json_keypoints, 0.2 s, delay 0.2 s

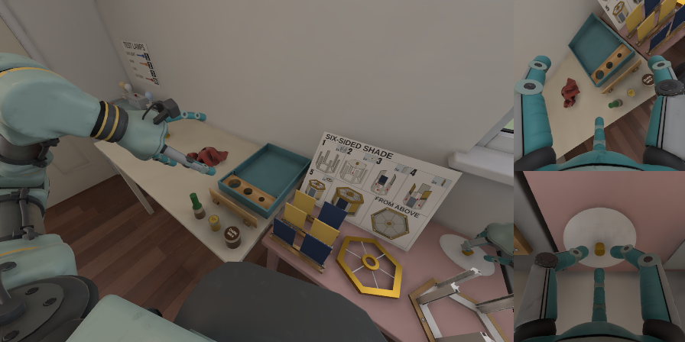R 559 -575 53, 19 -7 -98, 74 66 10, 38, tips 0 -27 146, 23 14 147, -23 13 147. L 381 278 374, 66 -31 -68, -54 -83 -15, 142, tips 0 82 147, 71 -41 147, -71 -41 147. Base. Camera 104 26 608, 71 23 -66, 31 -95 0
{"right": {"points": [535.7, -567.4, 170.5, 537.6, -594.7, 50.1, 580.6, -556.3, 56.0], "thumb": [0.0, -27.0, 146.3], "index": [23.2, 13.9, 146.8], "middle": [-23.2, 13.2, 146.8]}, "left": {"points": [301.4, 314.8, 455.6, 337.3, 210.5, 361.8, 424.5, 345.0, 385.6], "thumb": [0.0, 82.0, 146.6], "index": [71.1, -41.0, 146.5], "middle": [-71.1, -41.0, 146.5]}, "base": [0.0, 0.0, 0.000]}

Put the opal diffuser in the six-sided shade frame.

{"right": {"points": [537.3, -568.4, 162.7, 539.4, -595.1, 42.3, 581.9, -557.9, 48.2], "thumb": [0.0, -27.0, 146.4], "index": [23.1, 13.5, 146.3], "middle": [-22.2, 13.2, 146.8]}, "left": {"points": [301.5, 314.9, 455.5, 337.3, 210.4, 361.8, 424.6, 345.0, 385.5]}, "base": [0.0, 0.1, 0.000]}
